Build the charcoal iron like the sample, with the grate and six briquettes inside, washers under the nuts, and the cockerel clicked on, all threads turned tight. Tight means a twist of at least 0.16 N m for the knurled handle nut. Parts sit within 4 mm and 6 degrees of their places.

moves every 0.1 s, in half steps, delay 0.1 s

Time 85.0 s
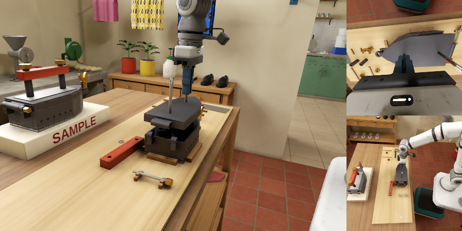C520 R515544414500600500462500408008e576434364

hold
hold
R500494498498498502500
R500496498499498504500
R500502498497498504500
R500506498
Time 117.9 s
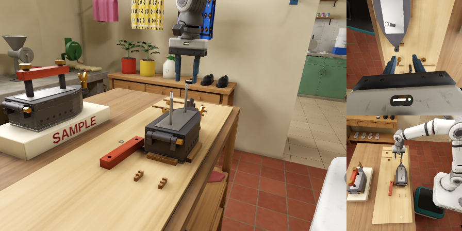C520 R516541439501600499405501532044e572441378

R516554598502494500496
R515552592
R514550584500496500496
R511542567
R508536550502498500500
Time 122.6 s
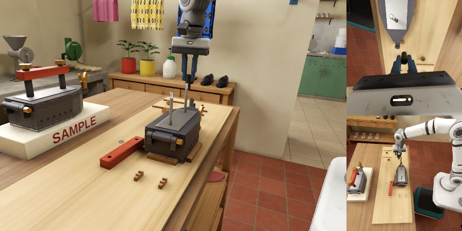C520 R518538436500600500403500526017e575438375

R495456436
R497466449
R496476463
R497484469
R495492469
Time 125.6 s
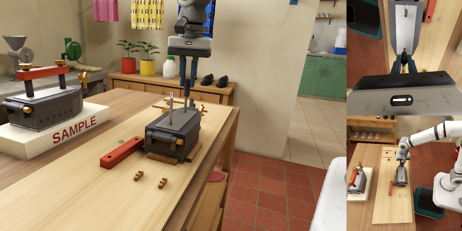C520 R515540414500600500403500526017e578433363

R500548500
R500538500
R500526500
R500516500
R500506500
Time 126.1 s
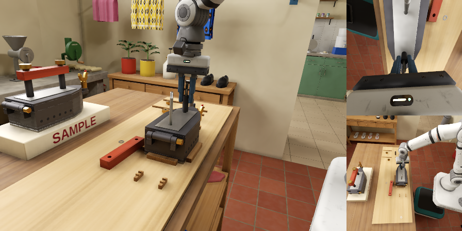C520 R515550414500600500403500526017e573436366

hold
hold
R500500500
hold
hold
R500500500500500500511
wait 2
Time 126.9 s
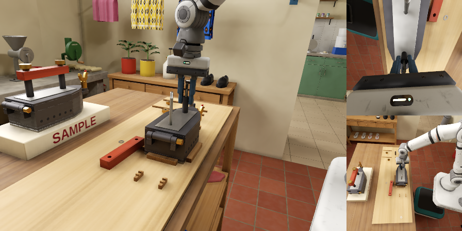C520 R515551414500600500403500526023e573436367

hold
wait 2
R502488500
R502474502500500500504
R502462513
R504458523500498500500
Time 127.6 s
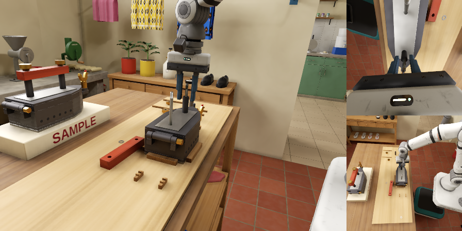C520 R515547415500600500403500526030e574435366

R505468529
R505482529500498500500
R505496539500498500500
R509504554500496500500
R511512575500496500500
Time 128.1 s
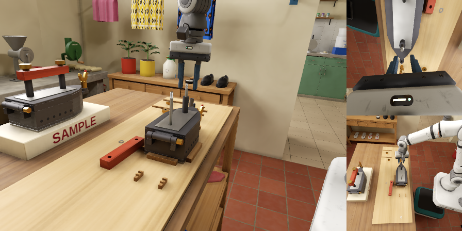C520 R517542423500600500403500524032e576435368

R515520592500496500500
R515526600500496500500
R515530602500496500500
R515532602502494500500
R517534602502494498500
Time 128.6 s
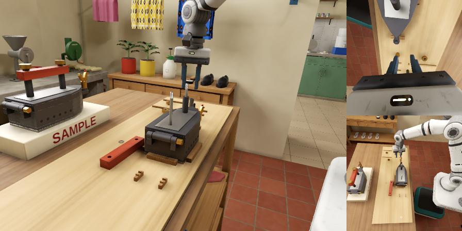C520 R520548448500600499402500520032e572443382

R517534602502494498500
R515532600500496500500
R515530592500496500500
R512528581502496500500
R509526564502496500500
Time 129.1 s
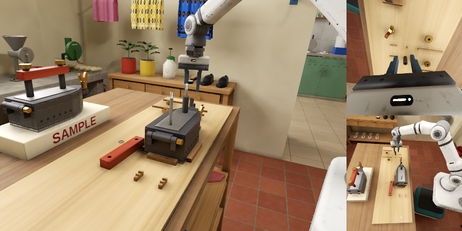C520 R525557473501600499401501516032e569457400

R508526548
R505522527
R502516513
R500508502
hold
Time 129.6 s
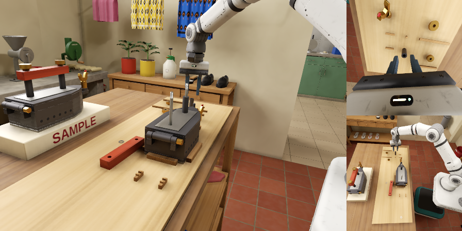C520 R526562482500600500401501514032e568466408

hold
hold
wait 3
R500512500
R500526500
R500536500
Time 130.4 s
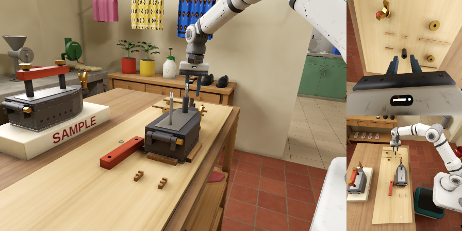C520 R526564482500600500401500514032e568466408

R500534500
R500528500
R500518500
R500510500
hold
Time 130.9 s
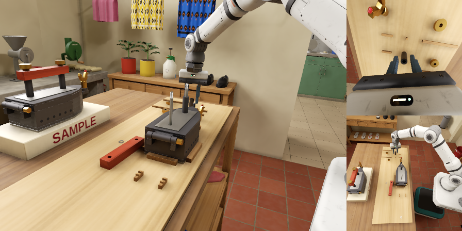C520 R526571482500600500401500514032e567470410

hold
R500498500500498500482
hold
R500500500500500500500
hold
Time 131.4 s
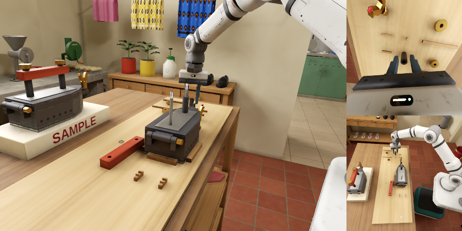C520 R526572482500600500401500514027e567470410

hold
hold
hold
R500498498500500500497
R500498498500500500497
R500498500500500500497
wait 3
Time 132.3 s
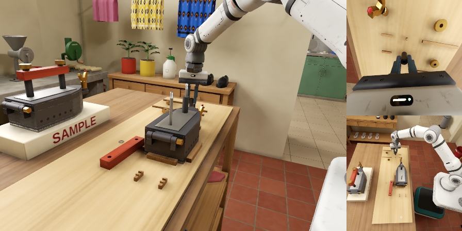C520 R526572482501600500401501514017e567470410

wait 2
R500486500500500500496
R500472498
R499456492
R495448481
R490442454
R485442424
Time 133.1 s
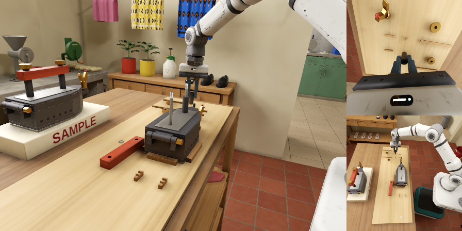C520 R525564481500600500401500514016e568465407

R481440408
R480440403
R478440403
R478440403
R478438403
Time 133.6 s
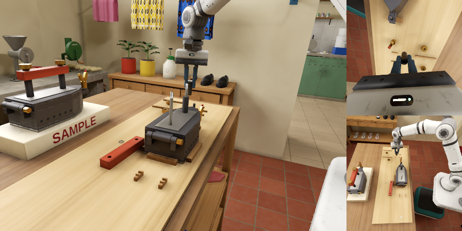C520 R520548458500600500401500514016e570449390

R480440403
R480442405498498500500
R481446411
R483454424
R486462439
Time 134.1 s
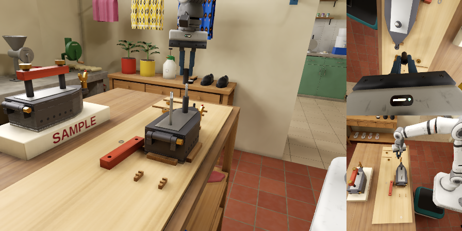C520 R515533434501600500401501513016e575437372

R489472456
R494480466
R494484464
R491486460
R491490460
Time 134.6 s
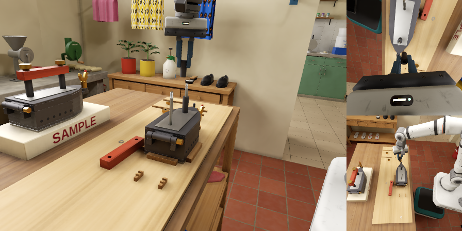C520 R512526421501600500401501513016e578433364

R490496462
R489498445
R483498424
R481498409
R479500409
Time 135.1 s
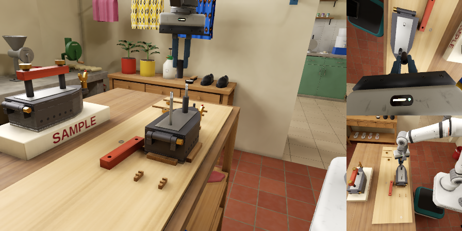C520 R509525407501600500401501513016e580431358

R483504422
R486508439
R492512464
R497514483
R499510494
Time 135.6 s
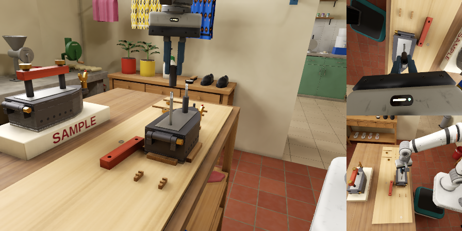C520 R505526389501600500401501513016e581430351

hold
hold
hold
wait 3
R500504502502498500500
R500510502
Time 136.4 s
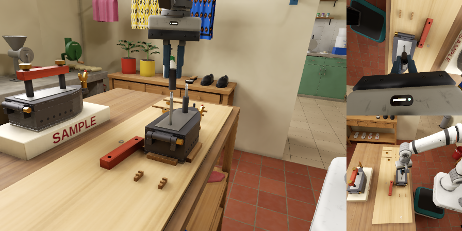C520 R505528389501600500401501513016e581430351

R500512502
R502512500
R502508500
hold
hold
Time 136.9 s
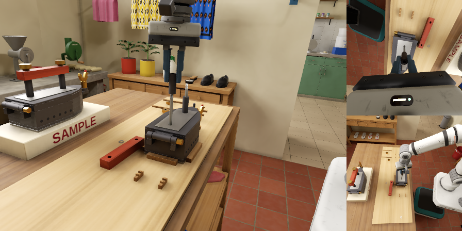C520 R505530389501600501401501512016e580430352

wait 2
R500512500
R500526500
R500542500
R500550500
R500556500
R500554500
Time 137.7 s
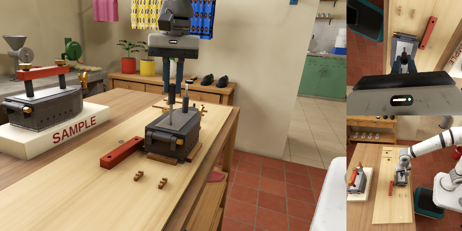C520 R505538389501600501401501512016e576431353

R500548500
R500538500
R500526498
R500516498
R500508500
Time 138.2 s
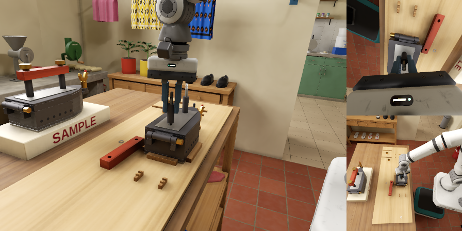C520 R505550389501600501401500512016e571434356

hold
hold
hold
hold
R500500500500502500512
hold
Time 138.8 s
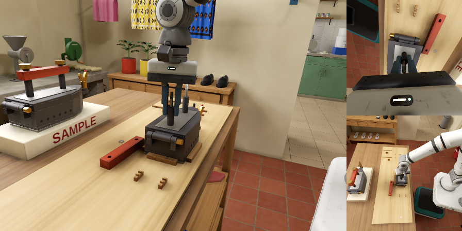C520 R505551389501600501401501512016e570434356

hold
hold
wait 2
R500486500
R500468500
R502444498
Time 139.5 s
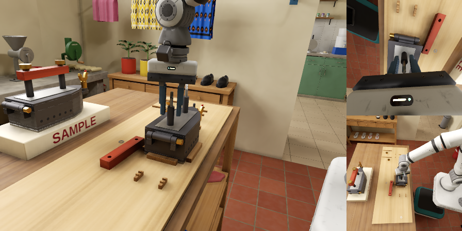C520 R505550389501600501401501513028e571434356

R500428498500500500513
R490428498500502500500
R480440497500506500500
R474462496500508500500
R472478495500510500500
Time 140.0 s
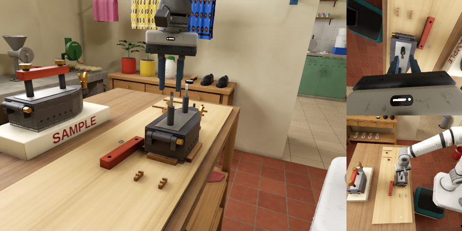C520 R503534388500600501401500515028e577431353

R468488495498510500500
R465494494498512500500
R466510494500510500500
R472524495500510500500
R476532496500508500500
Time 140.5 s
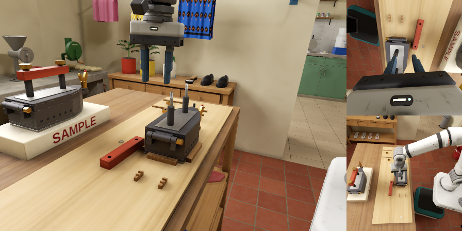C520 R494531387501600500403501524041e572433353

R478534496500506500500
R478536496500506502500
R476544496500508502500
R466564494500512500500
R457582493500514500500
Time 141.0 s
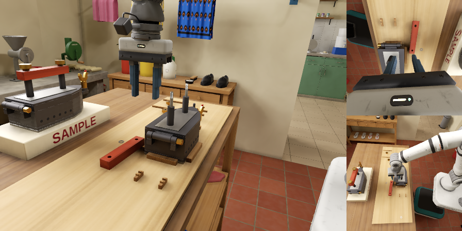C520 R488541386500600500405500531041e564437356

R455590492500514500500
R459584493500514500500
R467572492500512502500
R476558496500508502500
R488538498
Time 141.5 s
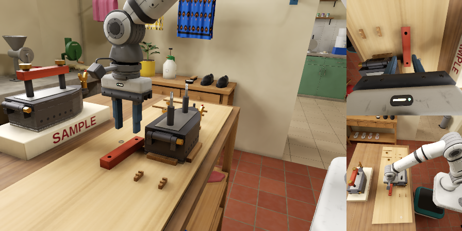C520 R478563384501600500409501542041e548448359

R494524499
R498512500
hold
hold
hold
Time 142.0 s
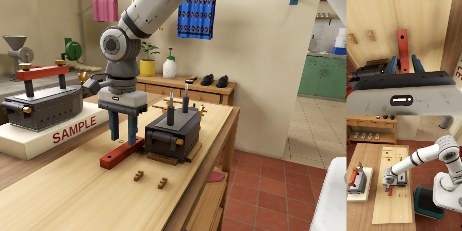C520 R476569384501600500410501544041e544451360

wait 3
R500510498
R500522498
R502530500
R502530500502502500500
R500526500
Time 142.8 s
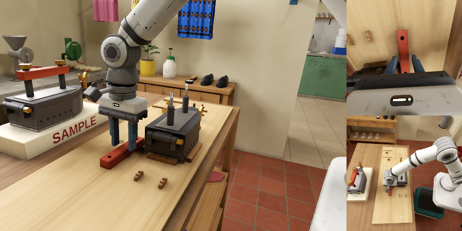C520 R476573384501600500410501544041e543453361

R500518500500500500500
R500508500
hold
hold
R500500500500500500483
hold
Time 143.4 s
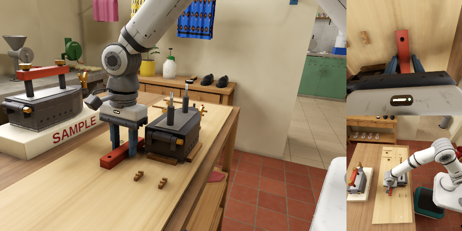C520 R476577384500600500410500544041e541455361

hold
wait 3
R500498500500500500496
hold
hold
R500488500
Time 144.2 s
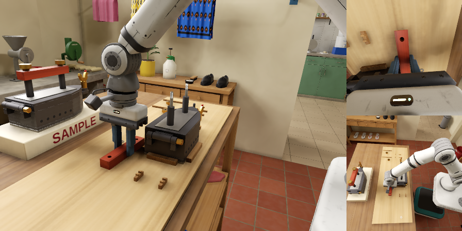C520 R476577384501600500410500544027e541455361

R500472500
R500446500
R502426500
R506416501
R513414504
